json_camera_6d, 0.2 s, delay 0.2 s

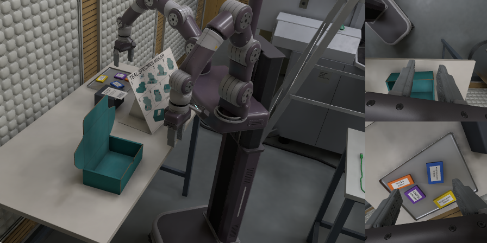R -320 -325 2173, -11 83 55, -66 36 -67, 91. L -25 61 1372, -10 82 56, -50 45 -74, 40. Base. Camera 1125, 11 -83 -55
{"right": {"position": [-0.320, -0.325, 2.173], "rotation": [0.748, 0.432, -0.504, -0.655, 0.357, -0.666], "gripper": 0.091}, "left": {"position": [-0.025, 0.061, 1.372], "rotation": [0.861, 0.354, -0.365, -0.498, 0.445, -0.744], "gripper": 0.040}, "base": [0.000, 0.000, 0.000]}

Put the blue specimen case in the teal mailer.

{"right": {"position": [-0.359, -0.234, 2.224], "rotation": [0.706, 0.461, -0.538, -0.700, 0.336, -0.630], "gripper": 0.085}, "left": {"position": [-0.026, 0.060, 1.373], "rotation": [0.861, 0.353, -0.366, -0.498, 0.444, -0.745], "gripper": 0.040}, "base": [0.000, 0.000, 0.000]}
